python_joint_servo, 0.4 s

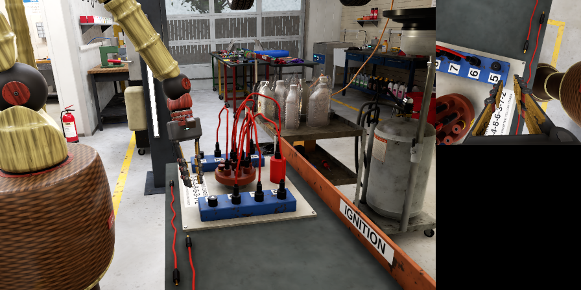R joints -23 -14 72 93 -32 34 -61, 434 81 121, 12 -27 -96, -93 -37 -2, 26. Torso joints 341. Base. Camera 479 -814 548, 3 94 -34, 100 -5 -4
arm.servo_j([-0.395, -0.252, 1.252, 1.615, -0.557, 0.587, -1.072])
arm.gripper.move(0.026)
torso.move(0.341)
base.move(0.000, 0.000, 0.000)

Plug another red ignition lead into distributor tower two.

arm.servo_j([0.079, -0.170, 1.098, 1.746, -0.043, 0.444, -1.776])
